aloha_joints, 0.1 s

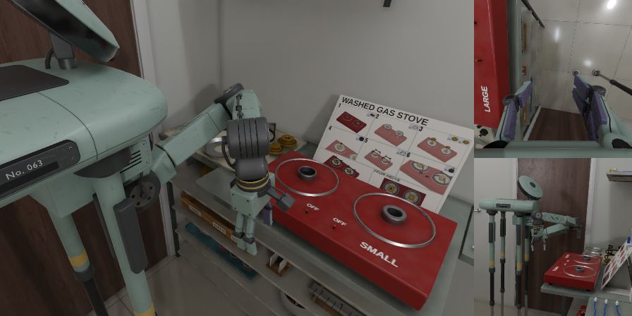R joints 10 109 60 130 -116 -103 127, 303 -322 986, 13 -8 -99, -99 4 -13, 73. Torso joints 603. Base. Camera -103 -522 1459, 71 46 -53, 55 -83 3
[0.169, 1.894, 1.051, 2.263, -2.017, -1.793, 2.218, 0.61, 0.603, 0.000, 0.000, 0.000]

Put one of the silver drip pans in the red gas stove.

[0.020, 1.875, 1.007, 2.327, -2.043, -1.834, 2.224, 0.28, 0.604, 0.000, 0.000, 0.000]
